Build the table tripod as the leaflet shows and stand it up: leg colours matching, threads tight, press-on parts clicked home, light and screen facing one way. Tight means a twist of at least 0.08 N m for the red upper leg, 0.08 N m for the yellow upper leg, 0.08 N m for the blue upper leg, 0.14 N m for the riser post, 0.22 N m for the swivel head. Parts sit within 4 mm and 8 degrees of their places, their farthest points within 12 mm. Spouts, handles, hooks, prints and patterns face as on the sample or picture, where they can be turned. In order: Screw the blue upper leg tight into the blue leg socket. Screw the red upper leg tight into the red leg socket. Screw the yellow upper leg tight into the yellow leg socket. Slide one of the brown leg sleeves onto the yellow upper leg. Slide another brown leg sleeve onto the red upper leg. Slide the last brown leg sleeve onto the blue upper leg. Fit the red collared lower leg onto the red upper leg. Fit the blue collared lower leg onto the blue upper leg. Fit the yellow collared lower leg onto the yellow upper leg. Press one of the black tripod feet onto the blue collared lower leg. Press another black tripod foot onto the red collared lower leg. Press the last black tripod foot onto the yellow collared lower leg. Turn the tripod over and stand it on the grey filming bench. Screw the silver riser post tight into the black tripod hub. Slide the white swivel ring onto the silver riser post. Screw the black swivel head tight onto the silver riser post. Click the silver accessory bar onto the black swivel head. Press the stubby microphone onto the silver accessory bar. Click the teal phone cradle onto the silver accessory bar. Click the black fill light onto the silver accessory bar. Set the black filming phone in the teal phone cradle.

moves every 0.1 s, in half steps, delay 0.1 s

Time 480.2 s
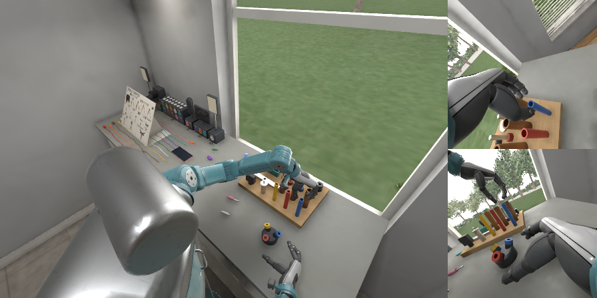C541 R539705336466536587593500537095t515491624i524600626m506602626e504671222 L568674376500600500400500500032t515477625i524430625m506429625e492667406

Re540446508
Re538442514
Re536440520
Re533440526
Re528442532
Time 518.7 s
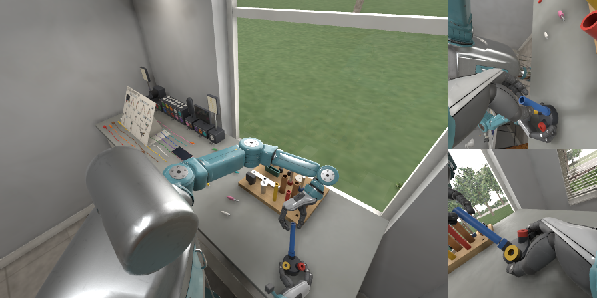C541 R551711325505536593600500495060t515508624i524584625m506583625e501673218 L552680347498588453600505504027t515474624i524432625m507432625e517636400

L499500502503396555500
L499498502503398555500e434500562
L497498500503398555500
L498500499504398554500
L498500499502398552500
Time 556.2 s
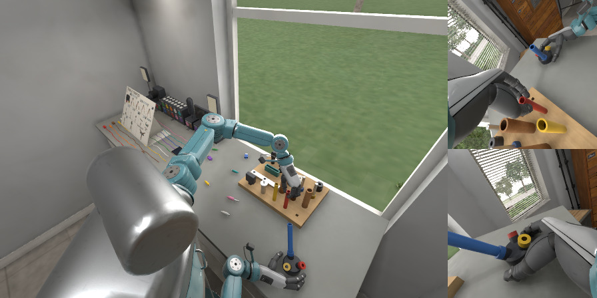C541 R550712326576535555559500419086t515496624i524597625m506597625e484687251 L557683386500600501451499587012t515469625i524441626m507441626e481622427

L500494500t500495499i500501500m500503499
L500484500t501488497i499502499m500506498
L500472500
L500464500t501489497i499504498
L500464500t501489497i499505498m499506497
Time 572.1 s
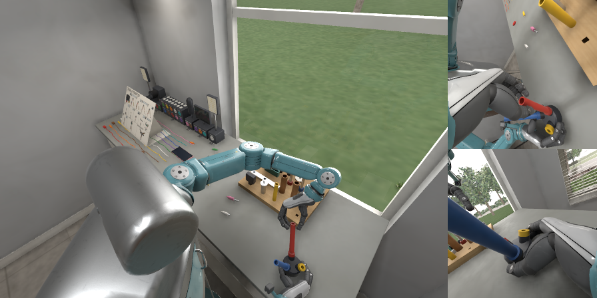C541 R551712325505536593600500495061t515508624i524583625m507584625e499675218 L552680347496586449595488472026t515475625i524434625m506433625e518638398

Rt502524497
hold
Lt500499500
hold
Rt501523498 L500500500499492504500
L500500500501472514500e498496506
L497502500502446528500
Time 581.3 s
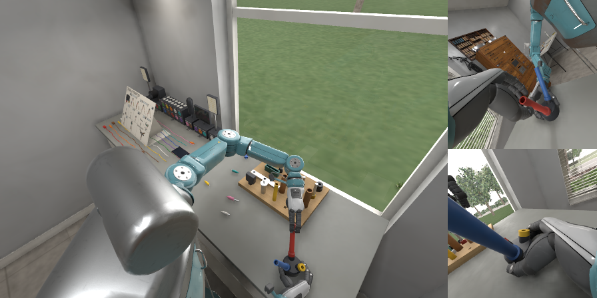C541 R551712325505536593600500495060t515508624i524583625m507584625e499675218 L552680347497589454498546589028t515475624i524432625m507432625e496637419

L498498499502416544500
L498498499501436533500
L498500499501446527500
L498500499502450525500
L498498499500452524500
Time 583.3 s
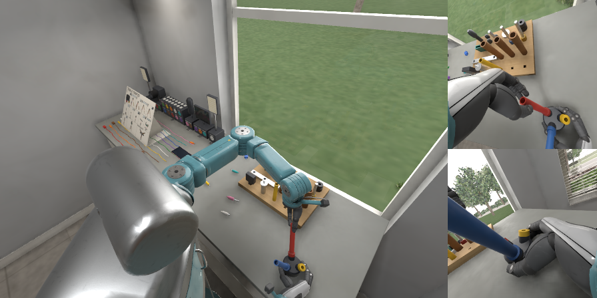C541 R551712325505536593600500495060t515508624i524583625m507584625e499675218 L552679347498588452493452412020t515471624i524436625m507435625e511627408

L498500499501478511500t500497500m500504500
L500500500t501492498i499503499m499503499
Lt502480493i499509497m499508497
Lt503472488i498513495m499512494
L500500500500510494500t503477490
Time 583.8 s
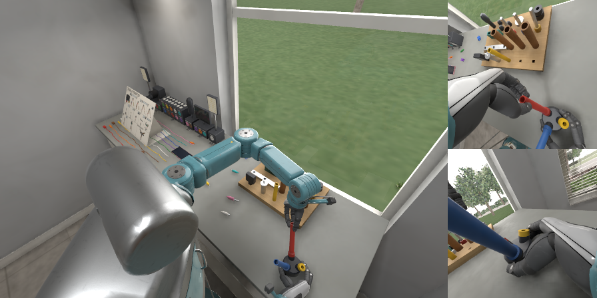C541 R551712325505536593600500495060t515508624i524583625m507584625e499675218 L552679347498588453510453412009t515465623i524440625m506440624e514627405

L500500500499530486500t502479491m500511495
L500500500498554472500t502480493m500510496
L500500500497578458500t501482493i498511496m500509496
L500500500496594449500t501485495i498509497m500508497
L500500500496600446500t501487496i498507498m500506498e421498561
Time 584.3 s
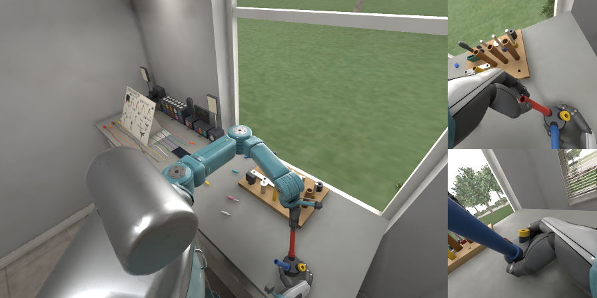C541 R551712325505536593600500495060t515508624i524583625m507584625e499675218 L552679347497588453458456421009t516465623i524441625m506440624e508628411

L497500500497602445500t501489496m500505498
L497500500496600446500t500490497i499505499m499504499
L499502502496594449500t500492498m499503499
L500502500497582455500
L500502500497574461500t499493498i500505498
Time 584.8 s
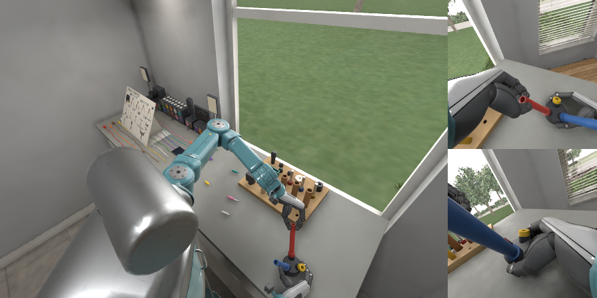C541 R551712325505536593600500495060t515508624i524583625m507584625e499675218 L552680347497588453401492492010t516466624i523440625m506440625e486628425

L500502500497564466500t499494498i500504499m501502499
L500500500498554472500t499495498i500503499m501501499
L500500500498546475500t499496499
L502502501498544475500i499503499m500502499
L502502501500544476500t500492498i499504499m500504499
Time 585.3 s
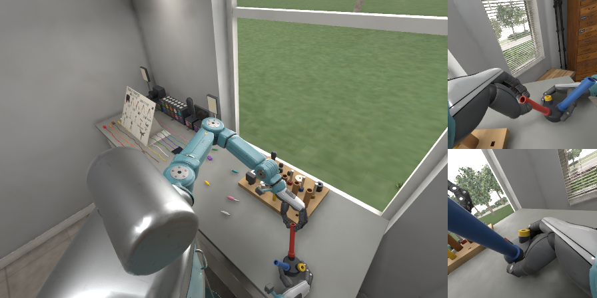C541 R551712325505536593600500495060t515508624i524583625m507584625e499675218 L552680347497588453410518539011t515466624i524441625m507440624e479627427

L500500500500548476500t500490497i499505498
Rt501524497i500489499 L500500500499552473500i499506498m499505499
L500500500498552472500e519530490
L500500497498556469500t500492498i499505499m500504499
L500502500497572461500t500493498
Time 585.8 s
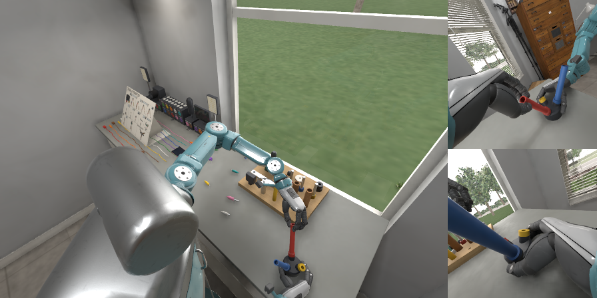C541 R551712325505536593600500495060t515508624i524583625m507584625e499675218 L552680347497588453446538575010t515466624i524441625m506441625e483632425

L500502500496590452500t500494499i499504499m500503499
L500502500498600448500t500495499i499503499m500502499
L500502500497602445500t500497499i499502499m500501499
L501502498497602445500t500498499
L501502498500602445500m500500499
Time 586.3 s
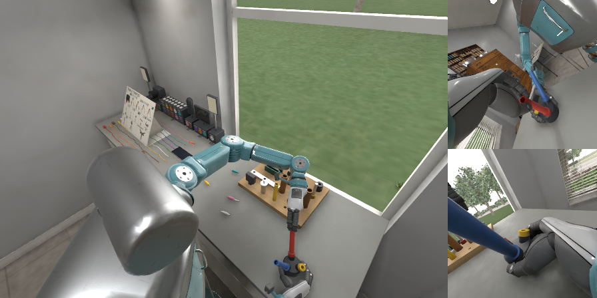C541 R551712325505536593600500495060t515508624i524583625m507584625e499675218 L552680347497588452539545580011t515467624i523441625m506440625e499642415

L501502498500602445500e570490437
Rt501523497i499490499m499488498 L503502500500602445500t500493498i500503499m500502499
L503500500500602445500t500489497i500505499m500504499
L501500498502598446500t500490498e533466468
Rt501522498 L501500498502580454500t500498500i499501500m500501500
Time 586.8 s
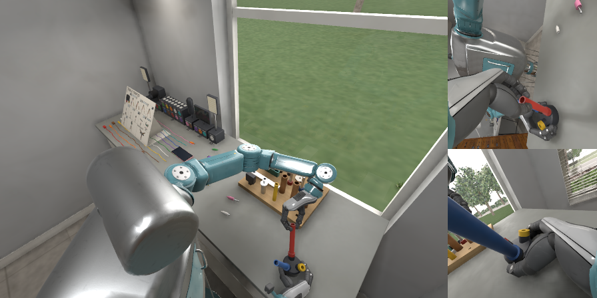C541 R551712325505536593600500495060t515508624i524583625m506584625e499675218 L552680347497588452599508508010t516466624i524441625m506440624e516642399

Rt501521498i500491499m499489498 L500500500502558467500t500502500i499499500m500499500e510470495
Rt501520498 L502502501502532483500t500503500i499498500m500498500
L502500501t499503500i500498500m500497500
Rt501519499i500492500m499490499 Lt499503500i500497500m500497500
Lt499505500i500493500m500495500
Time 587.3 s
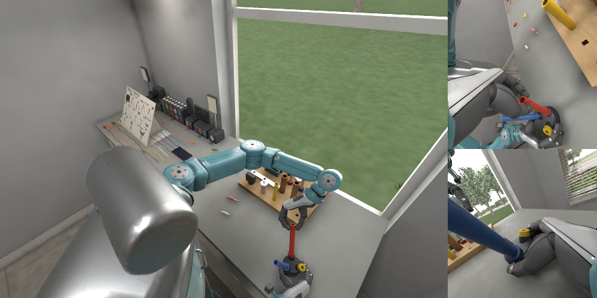C541 R551712325505536593600500495061t515508624i524583625m506584625e499675218 L552680347497589454595488472016t516470624i523439625m506438625e519636397

Lm500495500
Rt501522498i499491499m500489498 Lt500503500
Rt501525497i499489499m499487498 Li501498500
Rt502527496i499488499 L500500500499488504500m500499501
L500500500500470516500
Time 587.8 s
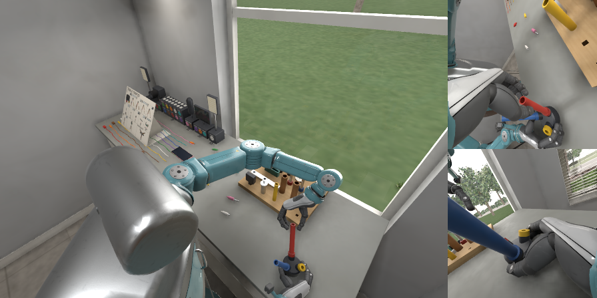C541 R551712325505536593600500495061t515508624i524583625m506584625e499675218 L552680347497589454595488472026t515474624i523432625m506433625e519636397

Rt502525497 L499502502501444530500
Rt501523498i500489500m500488498 L500502500503420542500e482512521
Rt501521498i500490500 L499500502502406549500
Rt501520498i500491499m500489498 L499500502502400552500
Ri499491499 L499500502502400552500e445508555
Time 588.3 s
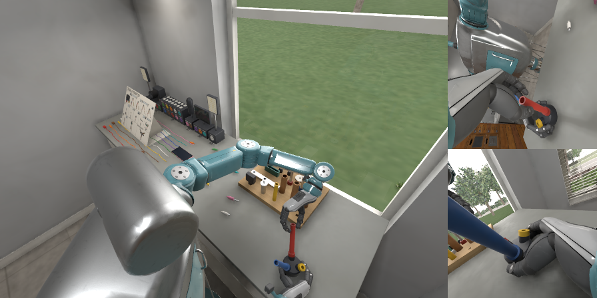C541 R551712325505536593600500495061t515508624i524583626m507584625e499675218 L552680347498589454590522538027t515474624i524432625m507432626e515638402

Rt501520498 L499500502502400552500
Rt501519498m499490498 L499500502501400551500
L497500500501400551500e421484561
L497498500501402551500
L498498499502400552500
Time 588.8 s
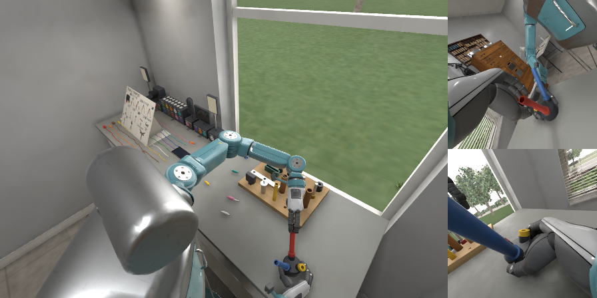C541 R551712325505536593600500495061t515508624i524583625m506584625e499675218 L552680347498589454507546589027t515474624i524432625m507432626e497638417

Rt501521498m499489498 L498500499502410547500
L498500499498430536500
L498500499499444528500
L498500499502448528500
L498498499502450525500
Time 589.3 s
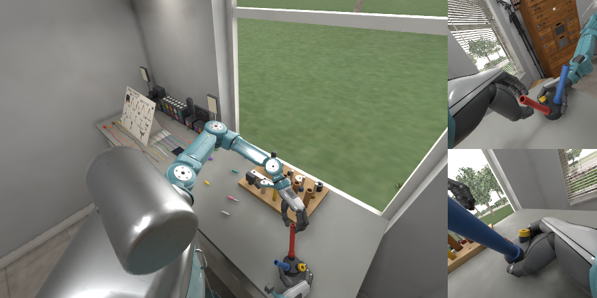C541 R551712325505536593600500495061t515508624i524583625m506584625e499675218 L552680347497589454434533567027t515474624i524432625m507432626e482631426

L500498497500454524500
L500500497500456524500
L501500498500456524500
L500500500502452525500
L502500501501444530500e514494496
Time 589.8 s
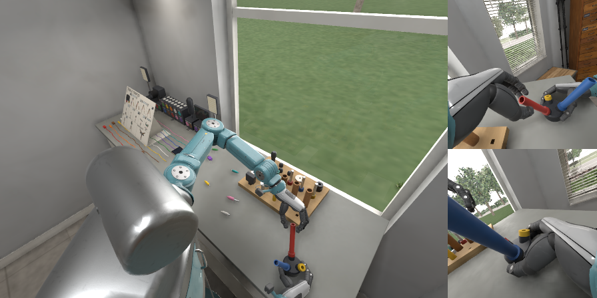C541 R551712325505536593600500495061t515508624i524583625m506584625e499675218 L551680346497589454409516537027t515474624i524432625m507432626e479628427

L503498500501438533500
L503498500501432535500
L503500500503418542500
L503500500502406549500
L503500500502400552500
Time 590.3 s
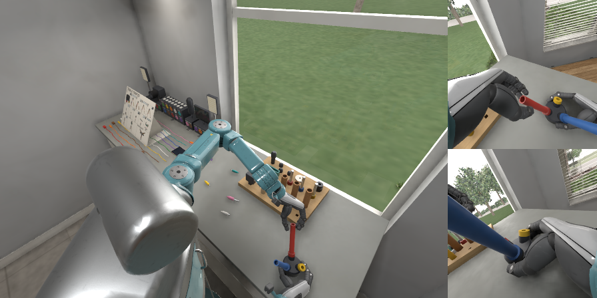C541 R551712325505536593600500495061t515508624i524583625m506584625e499675218 L552680347497588453404485477027t515474624i524432625m507432626e488628424

L502502501504400554500t500497500i500504500m500504500e591496444
L502502501504400554500t500495500i500505500m500506500
L500500500502404552500t500495500i500505500m500506500
L498500499502422544500t500496500i500505500m500505500
L498500499502446531500t500499500i500501500m500501500
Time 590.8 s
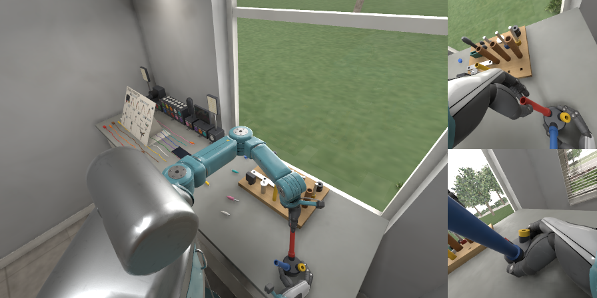C541 R551712325505536593600500495061t515508624i524583625m506584625e499675218 L552680347498588453474454415018t515470624i524436625m506437626e509628410

L501500498500472516500t501490497i499506498m500506497
Lt502480493i498510496m499510495
L500502500t502480493i498510497m499510496
Lt502480493i498509497m499510496
L500500500501506498500i498509497
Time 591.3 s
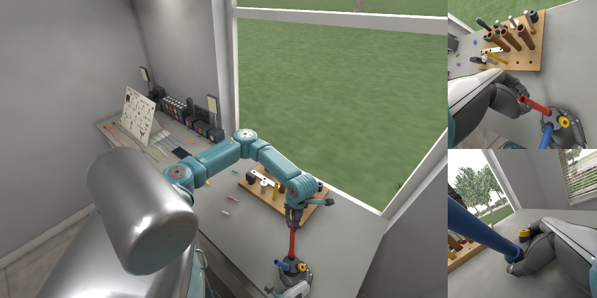C541 R551712325505536593600500495061t515508624i524583625m506584625e499675218 L552680347498588452503453412009t515465623i524441625m506441624e513629406

L500500500500522487500t502482493m500509496
L500500500498544475500t502485495i499507498m500507497e476492524
L499500502497570463500t501488496i499506498m500506498
L500500500496590452500t500490496i499505498m500505498
L498502499496598446500t499492498i499504499m500504499
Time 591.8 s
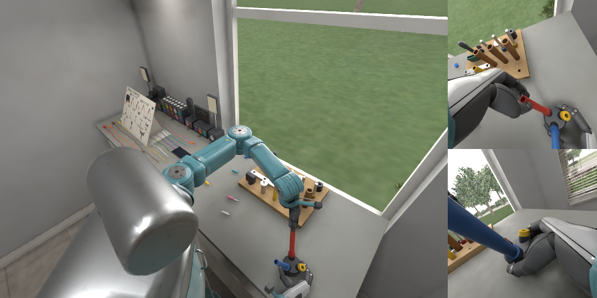C541 R551712325505536593600500495061t515508624i524583625m506584625e499675218 L552680347498588453468455417009t516465624i524441625m506442625e508628411

L498500499496600446500t499493498i500503499m500503499
L497500500498600448500t499492498i500504499
L499500502498596448500
L499500502497584455500t499493498i499503499
L500502500496570462500t499494498m500503499
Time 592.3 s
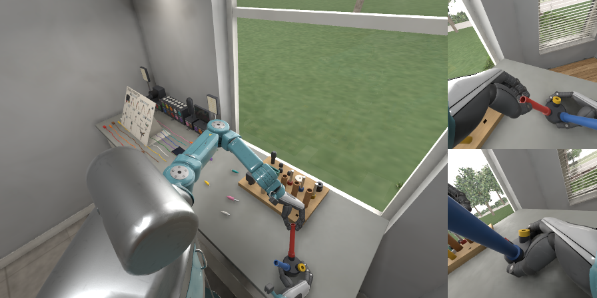C541 R551712325505536593600500495061t515508624i524583625m506584625e499675218 L552680347497588453401492492010t516466624i524440625m506441625e486629425

L500502500497564466500t498496499m500502499
L500500500496556470500i500503499
L500500500497548473500t499495498
L500502500500544476500t499494498
L502502501500542476500t499493498i499504499m500504498
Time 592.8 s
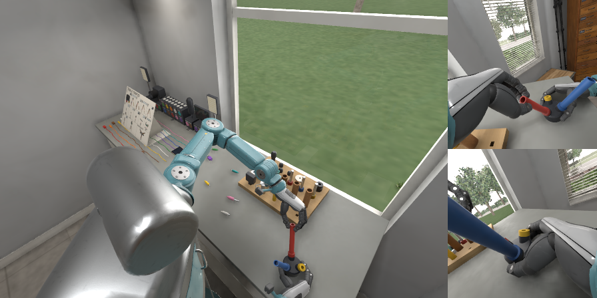C541 R551712325505536593600500495061t515508624i524583625m506584625e499675218 L552680347497588453412520542011t515466624i524441625m506441625e479628427

L500502500500544476500t500490498i499505499m500505498
L500500500499550473500t500489497i499506499m500506498
L500500500498554472500
L500500500496556470500t499494498i499504499m500504499
L498500499497568463500t499496499i499502499m500503499e544520480
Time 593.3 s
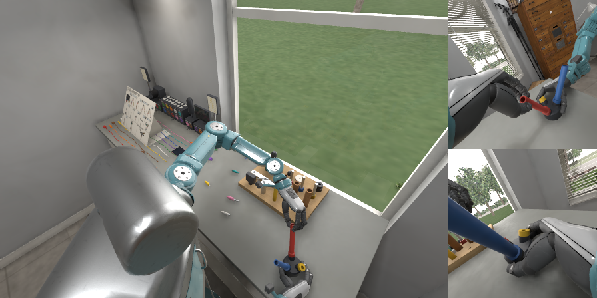C541 R551712325505536593600500495061t515508624i524583625m506584625e499675218 L552680347497588453445538575010t515466624i524441626m506441625e483631426

L498502499498586453500t499498499m500502499
L501502498498598448500t499498499i500501499
L500502500499600446500t499499500m500501500
L500502500499600446500t499497500e581514440
L500502500499600446500t499493498i499503499m500503499
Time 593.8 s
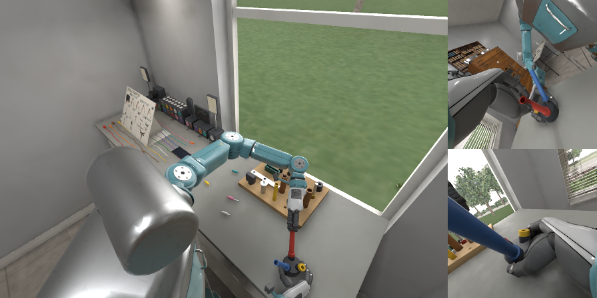C541 R551712325505536593600500495061t515508624i524583625m506584625e499675218 L552680347498588453535545582012t515468624i524441625m506441625e499639416

L500502500499600446500t500494498
L500502500499600446500t500496499i500502500m500502499e560490443
L502500501500600445500i500501500
L502500501502600446500
L501500498501586453500t500498500m500501500
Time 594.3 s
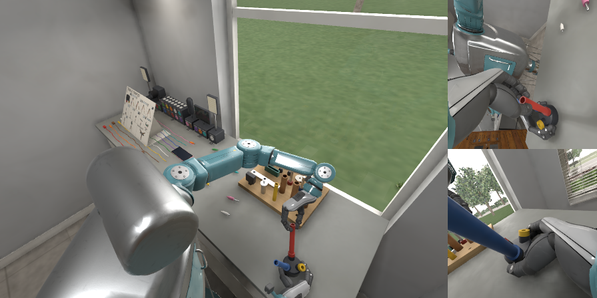C541 R551712325505536593600500495061t515508624i524583625m506584625e499675218 L552680347498588452599509512011t515467624i524441625m506441625e515638401

L501500498499564465500t500500499i500500499m500499500e512484489
L500502500500538479500t500501500i500499500
Lt500502500i500498500m500498500
L500500500t499502500i500497500m500497500
Lt499504500i500496500m500496500
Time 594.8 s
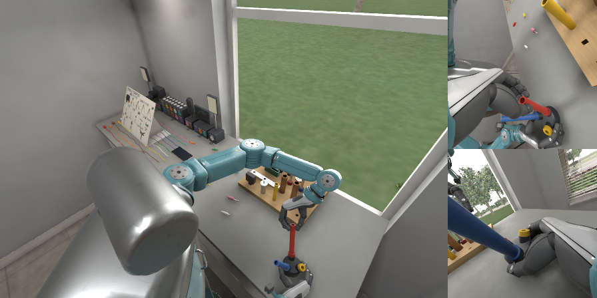C541 R551712325505536593600500495061t515508624i524583625m506584625e499675218 L552680347498588453595488472015t515469624i524439625m506439626e519635398

Lt500506500i500494501m500493500
Lt500504500i500495501
Li500496500
hold
L500500500500494503500i500499500
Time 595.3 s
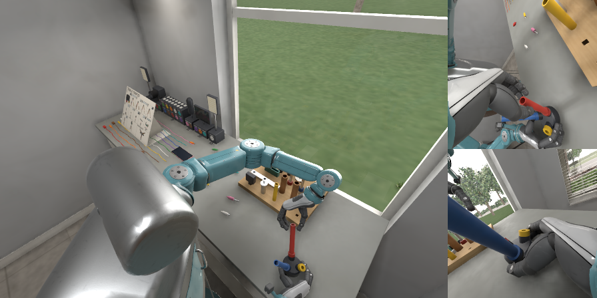C541 R551712325505536593600500495061t515508624i524583625m506584625e499675218 L552680347498588453595488472027t515474624i524433626m506432626e519635398

L500500500500476513500
L500500500502454525500
L499502502501428538500
L499500502502410547500e474512530
L499500502504404551500
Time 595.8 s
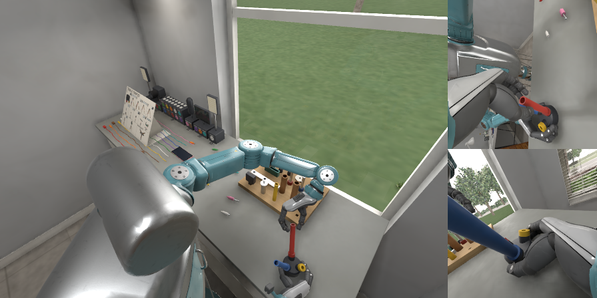C541 R551712325505536593600500495061t515508624i524583625m506584625e499675218 L552680347498588453599509514028t515475624i524432625m506432626e517637399

L500500500502404552500
L500500500501402551500
L499498502501402551500e431494562
L499498502501402551500
L500500500502402552500
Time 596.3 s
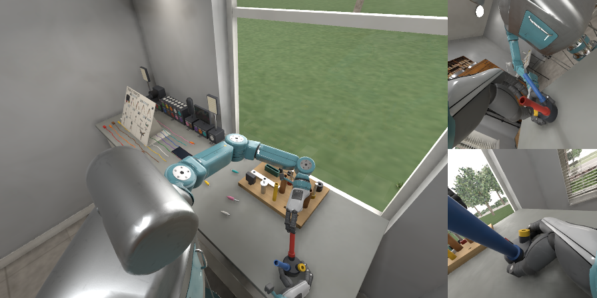C541 R551712325505536593600500495061t515508624i524583625m506584625e499675218 L552680347498589454537544582028t515475624i524432625m506432626e503639413

L498502499502404552500
L498500499502408547500
L498500499503422539500
L498498499501434533500
L500500500501440530500
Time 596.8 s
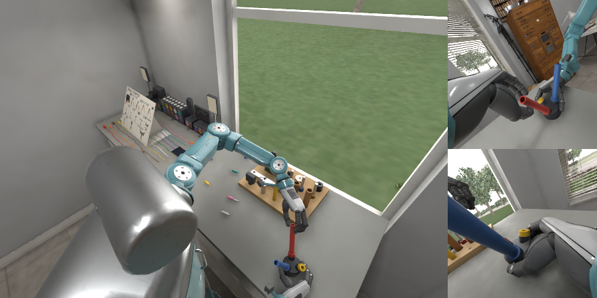C541 R551712325505536593600500495061t515508624i524583625m506584625e499675218 L552680347497589454448538577028t515475624i524432625m506432626e485633424

L498500499501448527500
L498498499500454524500
L500498497500456524500
L500500500500454524500
L500500500501452527500
